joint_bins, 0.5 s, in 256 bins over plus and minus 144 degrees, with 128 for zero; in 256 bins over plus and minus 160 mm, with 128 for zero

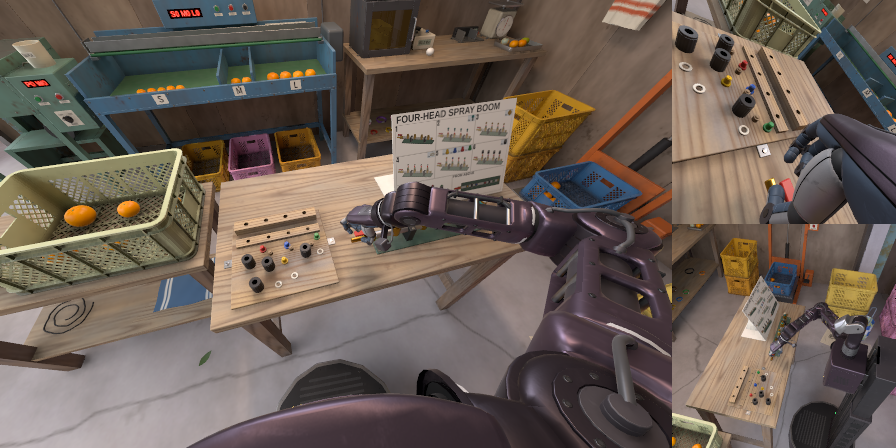R joints 65 60 -79 125 57 -54 27, 436 -118 96, 0 0 -100, 74 68 0, 15, tips 14 20 91, 14 59 92, 6 37 63, -8 33 55, -17 33 50. Torso joints 661. Base. Head -9 52. Camera 125 -15 567, 61 -10 -79, -16 -99 0

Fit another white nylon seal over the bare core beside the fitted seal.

124 110 126 127 116 119 139 49 128 128 128 128 128 128 128 128 128 128 128 128 128 128 128 128 128 128 128 128 128
